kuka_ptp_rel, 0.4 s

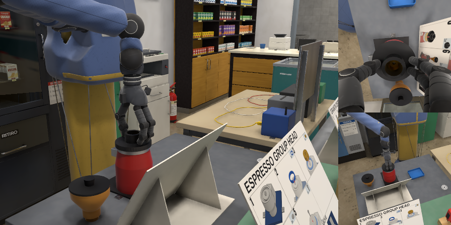R joints 106 51 -118 106 -72 5 141, 729 -366 202, 0 0 -100, 100 5 0, 71, tips 0 -48 176, 15 46 178, -15 46 178. Torso joints 735. Base. Camera 1568 -1038 588, -68 68 -28, 71 71 0

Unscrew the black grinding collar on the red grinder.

PTP_REL {A1 0.11, A2 0.05, A3 0.05, A4 -0.04, A5 -0.13, A6 0.14, A7 -0.08}
GRIP(69.7)
SET_thumb({thumb_x 0.0, thumb_y 3.2, thumb_z -0.2})
SET_index({index_x 0.0, index_y -2.7, index_z -0.1})
SET_middle({middle_x 0.0, middle_y -3.3, middle_z 0.5})
